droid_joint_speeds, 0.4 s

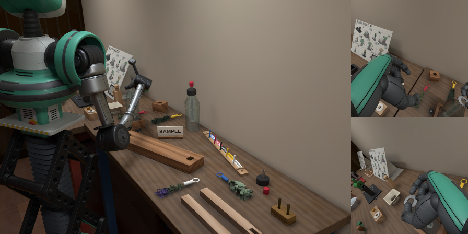R joints -6 17 1 126 52 -56 41, 446 -102 210, 15 88 -46, 98 -18 0, 10, tips 18 29 107, 18 65 108, 7 44 74, -10 41 65, -21 38 59. L joints 18 21 -15 137 25 -84 63, 450 75 305, 24 -63 -74, -96 -25 -10, 32, tips 15 -14 124, 15 -79 126, 7 -43 74, -10 -40 66, -21 -39 59. Torso joints 344. Base. Camera -949 -1057 724, 82 42 -38, 44 -90 -4

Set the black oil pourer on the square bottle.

[0.04, 0.07, 0.12, 0.10, 0.09, -0.13, 0.09, 0.89, 0.000, 0.000, 0.000, 0.000, 0.000, 0.000, 0.000, 0.000, 0.000, 0.000, 0.000, 0.000, 0.000, 0.000, 0.000, 0.00, 0.00, 0.00, 0.00, 0.00, 0.00, 0.00, 0.67, 0.000, 0.000, 0.000, 0.000, 0.000, 0.000, 0.000, 0.000, 0.000, 0.000, 0.000, 0.000, 0.000, 0.000, 0.000, 0.000, 0.000, 0.000, 0.000]
